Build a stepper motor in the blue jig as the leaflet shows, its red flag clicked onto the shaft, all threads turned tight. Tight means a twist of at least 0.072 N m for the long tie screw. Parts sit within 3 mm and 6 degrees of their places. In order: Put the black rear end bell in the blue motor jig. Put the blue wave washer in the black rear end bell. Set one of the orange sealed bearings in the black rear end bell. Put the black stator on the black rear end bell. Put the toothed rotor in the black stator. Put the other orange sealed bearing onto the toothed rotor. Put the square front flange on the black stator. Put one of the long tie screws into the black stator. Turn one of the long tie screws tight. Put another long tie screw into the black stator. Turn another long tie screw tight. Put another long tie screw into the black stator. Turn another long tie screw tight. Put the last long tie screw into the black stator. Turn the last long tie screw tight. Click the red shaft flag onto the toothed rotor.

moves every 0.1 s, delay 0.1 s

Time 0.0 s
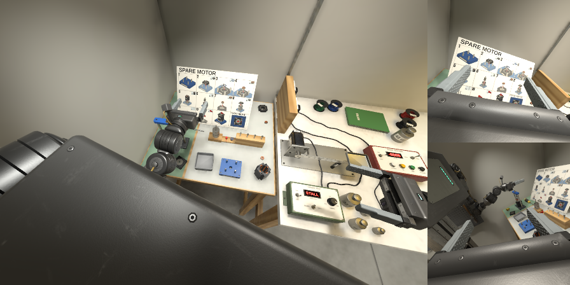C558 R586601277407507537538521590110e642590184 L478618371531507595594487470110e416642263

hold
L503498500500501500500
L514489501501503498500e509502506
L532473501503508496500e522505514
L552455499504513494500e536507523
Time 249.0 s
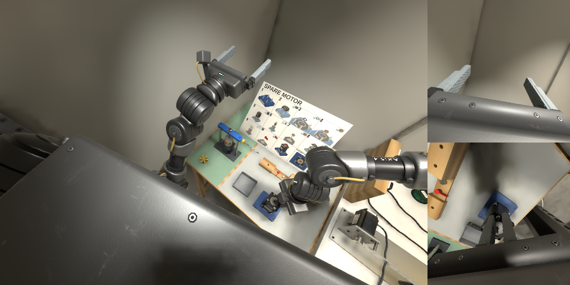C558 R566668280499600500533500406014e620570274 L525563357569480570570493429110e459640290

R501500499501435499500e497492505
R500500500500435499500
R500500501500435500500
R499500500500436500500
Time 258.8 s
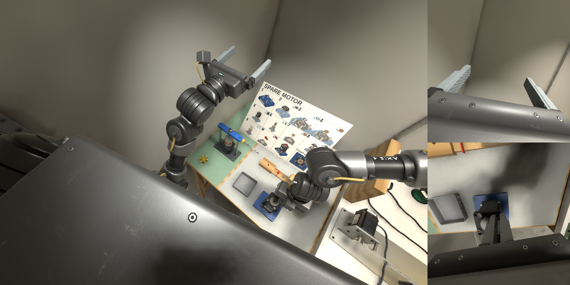C558 R566668280499600501581501441007e620570274 L525563357569480570570493429110e460640290

R500499499500509500500
R500499499500513500500
R500499499499516500500
R500499499499515499500
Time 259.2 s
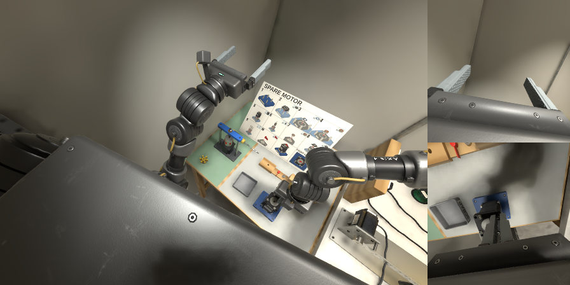C558 R566668280499600501573501432007e620570273 L525563357569480570570493429110e460640290

R501499499500512499500
R501499499500508499500
R501499499500506500500
R500499499500505500500
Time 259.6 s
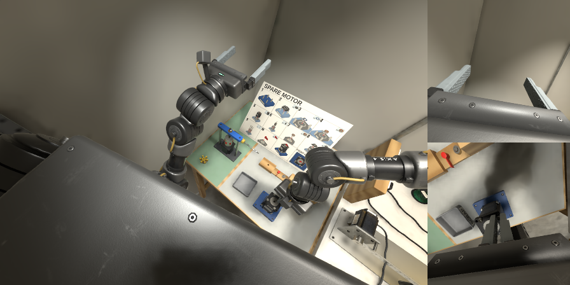C558 R566668280499600500560501420007e620571273 L525563357569480570570493429110e460640290

R500499499500505500500
R500499499500505500500
R500499499500509500500
R500499499500513500500
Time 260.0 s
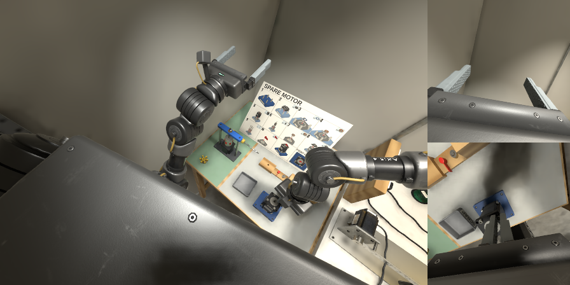C558 R566668280499600500554501416007e620571273 L525563357569480570570493429110e459640290

R500500499500497500500
hold
hold
hold
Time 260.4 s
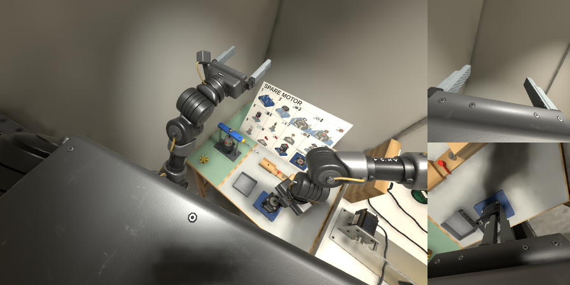C558 R566668280499600501552501415007e620572273 L525563357569480570570493429110e460640290

hold
R500500499500511500500
R500500499500521500500
R500500499500518500500
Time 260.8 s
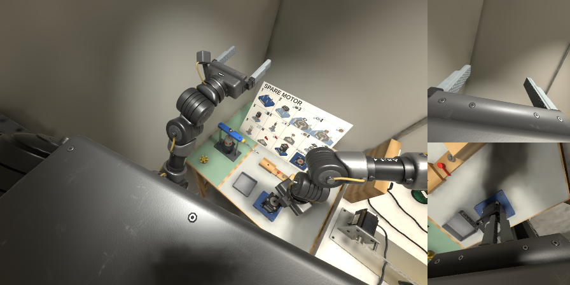C558 R566668280499600501540501409007e621572272 L525563357569480570570493429110e460640290

hold
hold
hold
R500500499499512500500
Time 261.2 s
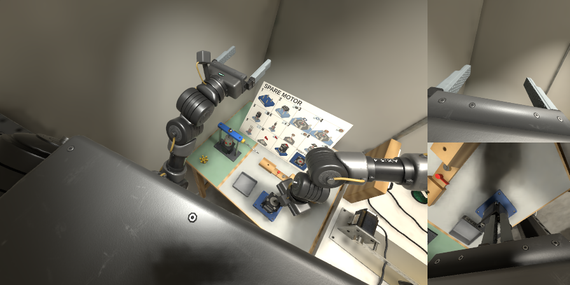C558 R566668280499600501534501406007e621572272 L525563357569480570570493429110e460640290

R500500499499525500500
R500500499499532500500e500501500
R500500499500533500500
R500500499500533500500
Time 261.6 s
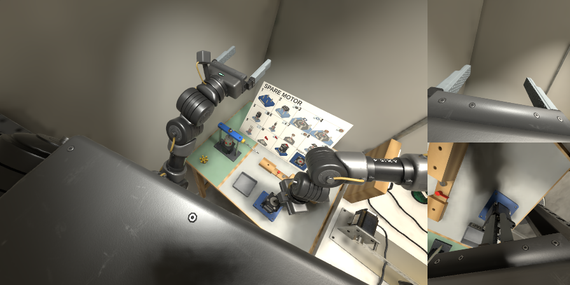C558 R566668280499600501497501400007e621573272 L525563357569480570570493429110e460640290

R500500499500533500500
R500500499499533500500
R500500499499531500500
R500500499500521500500
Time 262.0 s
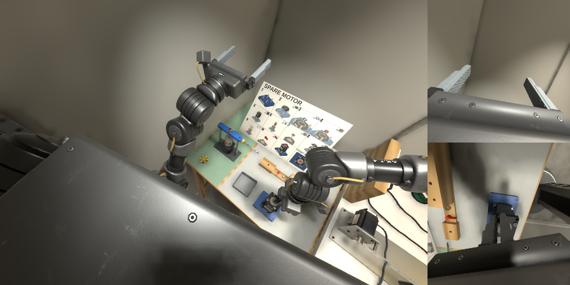C558 R566668280500600500454500411007e621575271 L525563357569480570570493429110e459640290

R500500499500509500510
hold
hold
hold
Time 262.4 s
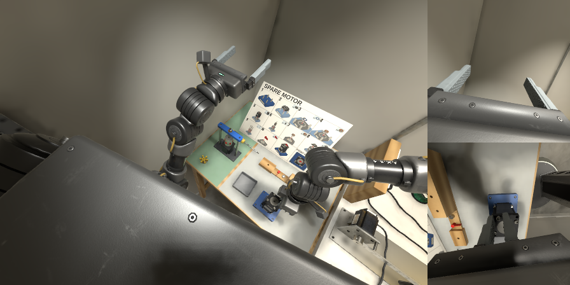C558 R566668280500600500448500415017e621575271 L525563357569480570570493429110e460640290

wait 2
R500486500e500487504
R500474502500498499500e498469512
R503472511498488496500e488460521
R507482520496477492500e481466524
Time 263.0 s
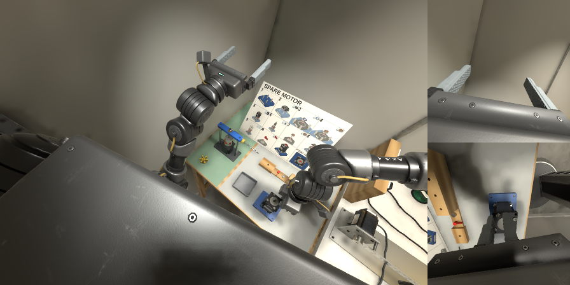C558 R566662280500600500450500414017e619566276 L525563357569480570570493429110e459640290

R510493528496471490500e475479523
R512503532497470489500e472491521
R513510532498470488500e473498519
R513512533500469488503e472502517
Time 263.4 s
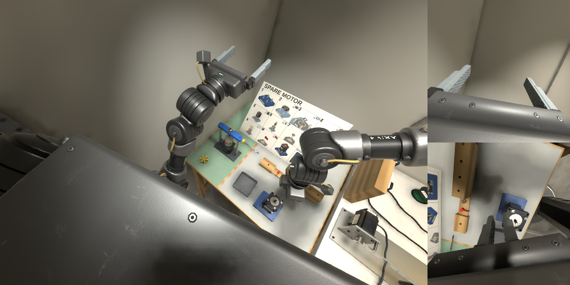C558 R570660291515599498486500401017e609560284 L525563357569480570570493429110e460640290

R512514532501470489500e475503514
R511515532502470489500
R511515531504470489500
R510516531505469489500
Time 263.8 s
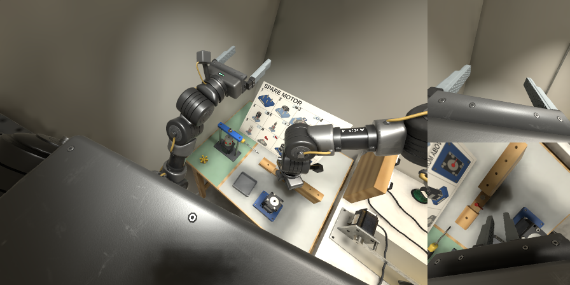C558 R575665304529595508528500404020e600562289 L525563357569480570570493429110e460640290

R510518531506469490500e495516500
R509520530507469491500e507527491
R509522526508470492500e519535482
R508523522509472493500e526538475
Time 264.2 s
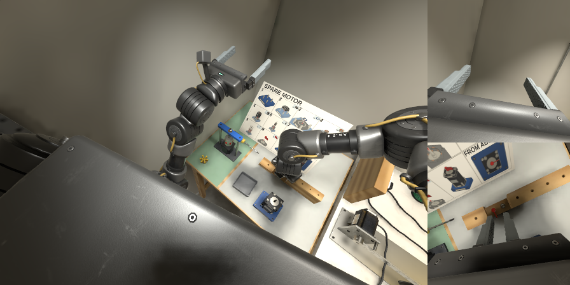C558 R579673317534590529565500424020e602571286 L525563357569480570570493429110e460640290

R505523514508478495500e524534475
R503520507506485496500e519526479
R500511502503492498500e510514488
hold
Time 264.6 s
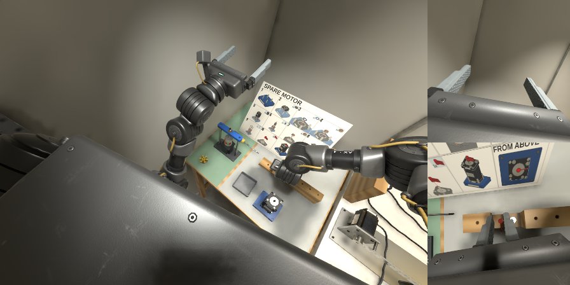C558 R580681322530585544583500444020e607580280 L525563357569480570570493429110e459640290

R498500500
hold
hold
R501509500501498501500
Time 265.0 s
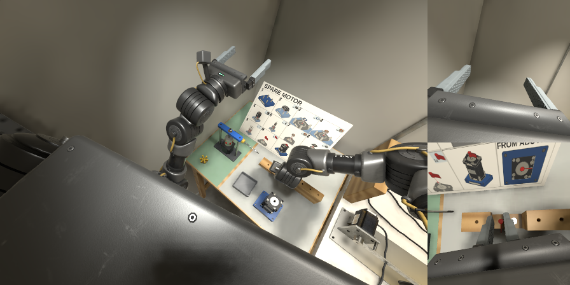C558 R581682322530584546584500446020e609582279 L525563357569480570570493429110e460640290

R500517500501497501500e503511493
R500516500e503514491
R500508500500499500479e503510493
R500503500e502505496
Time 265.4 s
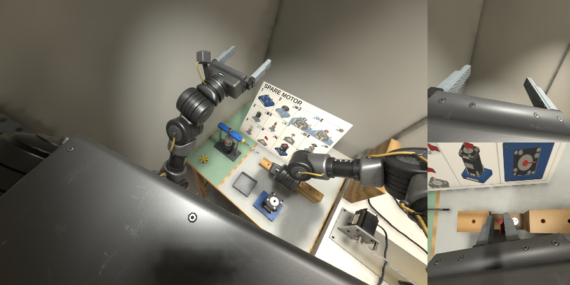C558 R581687322528584547585501448020e610586276 L525563357569480570570493429110e459640290

R499501499
hold
R499498500
R500492500
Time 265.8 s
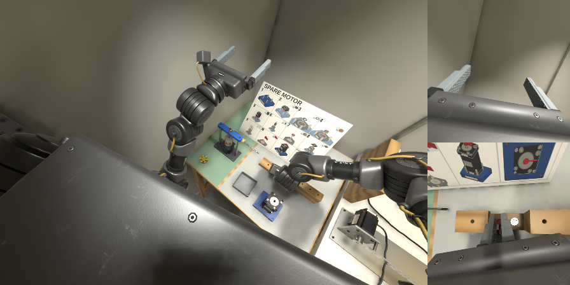C558 R581687322528584547586501448011e610586275 L525563357569480570570493429110e460640290

R499484499500498500500
R498478496500492500500
R496475493500484500500e522480491
R492474486500476500500e535483478
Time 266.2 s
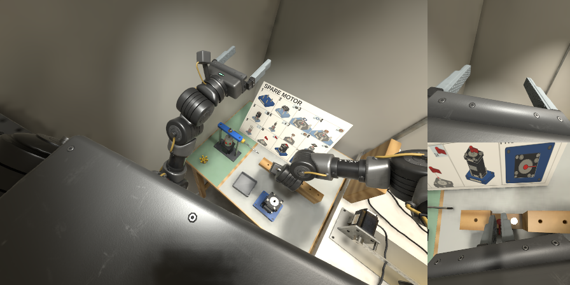C558 R580682321526584548588501452011e613583275 L525563357569479570570493429110e460640290

R489473479500471500500e540486469
R486474474501469500500e540490463
R484475471501468500500e538493459
R482477470500468501500e533496458
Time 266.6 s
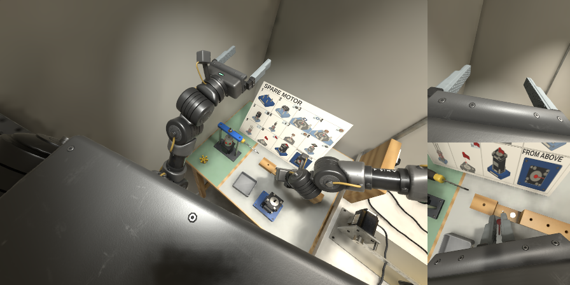C558 R575670313504584555600500492011e630576261 L525562357569480570570493429110e459640290

R482478469500468501500
R482480469500468500500
R482481468501467500500
R482482468500468500500e516490476
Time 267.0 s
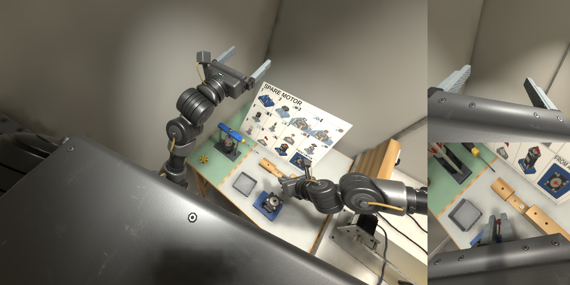C558 R568662300481584551594500535011e639573249 L525563357569479570570493429110e459640290

R482483466500468500500e514493477
R482488466500469500500
R483494467500471500500
R488504477499477500500
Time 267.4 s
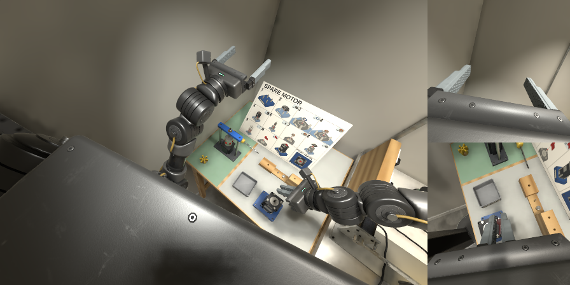C558 R561656287461583539570499571011e643570241 L525562357569480570570493429110e460640290

R493511486499483500500
R497510495500491500500
hold
R500501500500500500500
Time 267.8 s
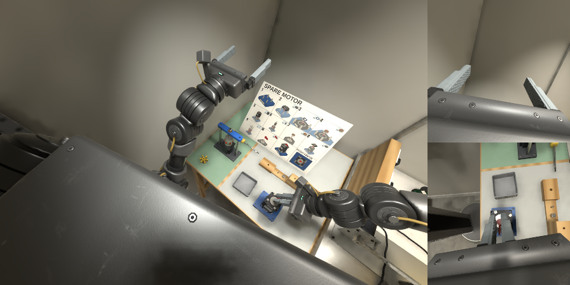C558 R558659282454583530554500584011e643571241 L525562357569480570570493429110e460640290

hold
hold
R499500500
R499501501
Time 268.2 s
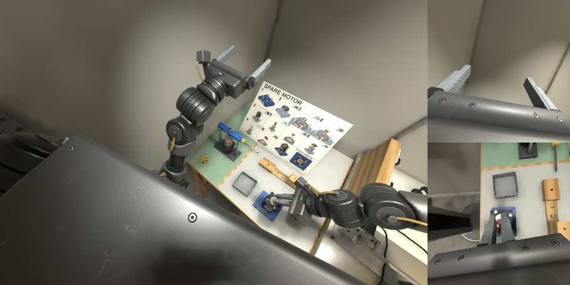C558 R558659282454584530554500584011e643571241 L525562357569480570570493429110e460640290

R498502501
R499504500
R500505500
R500506500
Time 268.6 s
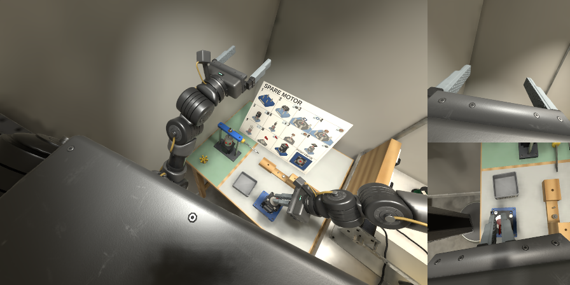C558 R558660282454583530554500584011e643573241 L525562357569480570570493429110e460640290

R500506500
R500507500
R500506500
R500506500
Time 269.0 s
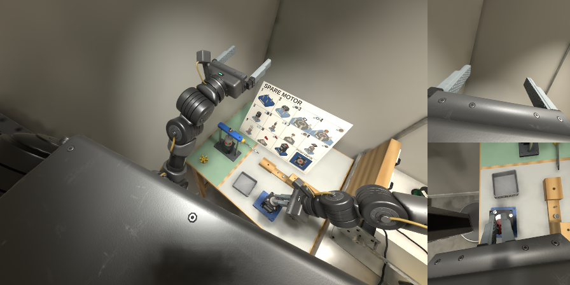C558 R558662282454583530554500584011e642574241 L525562357569480570570493429110e460640290

R500509499
R500511499
R500512499
R500500501500500500500
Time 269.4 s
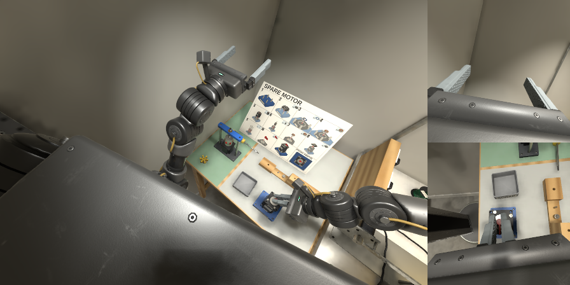C558 R558662283453583531554499584011e643575241 L525562358569479570570493429110e460640290

R500500500499500499500
hold
hold
hold
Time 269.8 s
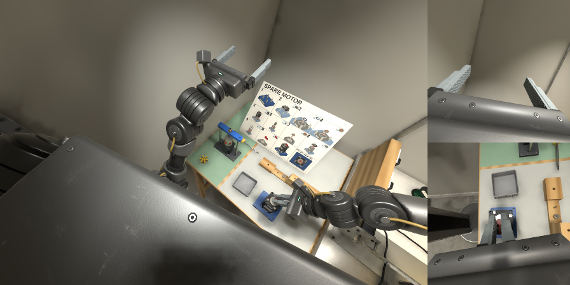C558 R558662282454583530554499584011e642574241 L525562357569480570570493429110e459640290

hold
R500499499499500500500
hold
R500498500
